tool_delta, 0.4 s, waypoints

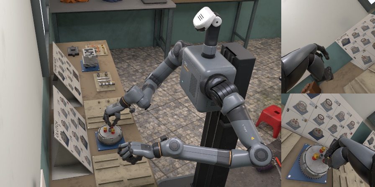R -114 1062 1295, -6 100 -1, -100 -6 3, 3, tips 16 37 123, 24 54 124, 6 60 125, -14 43 56. L -36 957 937, -65 75 -4, 75 66 5, 13, tips 17 -26 108, 26 -67 110, 6 -44 75, -13 -40 67. Base. Camera 1154, 2 55 83, 100 -4 0

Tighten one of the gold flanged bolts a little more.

R497501501502500499507t500496500i500505500m500504500r500500501 L500500500t500500500i500500500m500500500r500500499 B500500500
